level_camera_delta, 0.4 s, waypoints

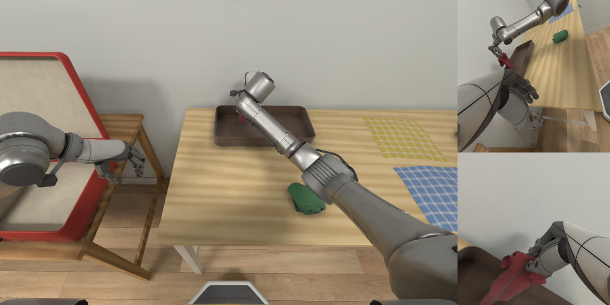R 87 483 735, 1 91 41, 1 -41 91, 5, tips 16 36 136, 26 56 136, 8 59 137, -12 52 131. L -284 465 300, 0 100 0, -83 0 -56, 36, tips 14 -24 135, 25 -77 136, 6 -77 135, -12 -77 131. Base. Head 0 50. Camera 1468, 0 77 64, 100 0 0

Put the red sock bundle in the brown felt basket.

R500513502500500500495t503521493i497488496m498493497r500500500 L500500500t500501499m500500500 B500500500
